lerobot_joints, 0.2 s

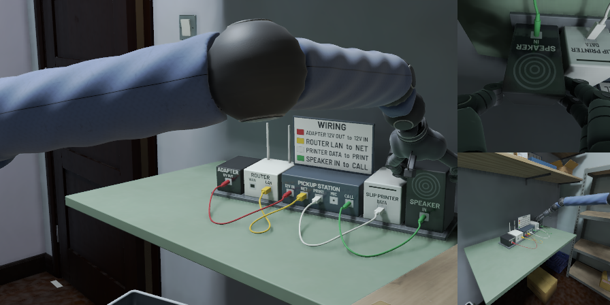R joints 116 59 -121 86 -32 4 14, 1040 -496 142, 74 25 -63, -32 95 0, 79, tips 0 -52 176, 15 50 178, -15 50 178. Torso joints 544. Base. Camera -68 -1240 474, 58 78 -22, 80 -60 0
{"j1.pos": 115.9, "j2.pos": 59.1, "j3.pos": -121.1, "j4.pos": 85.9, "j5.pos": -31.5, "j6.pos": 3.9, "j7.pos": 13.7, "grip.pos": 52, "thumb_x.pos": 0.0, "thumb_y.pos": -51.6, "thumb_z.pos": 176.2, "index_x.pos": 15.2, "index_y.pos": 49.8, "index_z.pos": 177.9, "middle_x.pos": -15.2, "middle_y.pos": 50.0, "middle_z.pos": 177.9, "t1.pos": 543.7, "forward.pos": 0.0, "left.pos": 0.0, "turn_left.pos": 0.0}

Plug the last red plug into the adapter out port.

{"j1.pos": 116.7, "j2.pos": 61.0, "j3.pos": -121.1, "j4.pos": 88.0, "j5.pos": -33.2, "j6.pos": 2.5, "j7.pos": 14.3, "grip.pos": 42, "thumb_x.pos": 0.0, "thumb_y.pos": -25.2, "thumb_z.pos": 171.3, "index_x.pos": 15.2, "index_y.pos": 27.7, "index_z.pos": 174.7, "middle_x.pos": -15.2, "middle_y.pos": 28.0, "middle_z.pos": 174.9, "t1.pos": 543.6, "forward.pos": 0.0, "left.pos": 0.0, "turn_left.pos": 0.0}
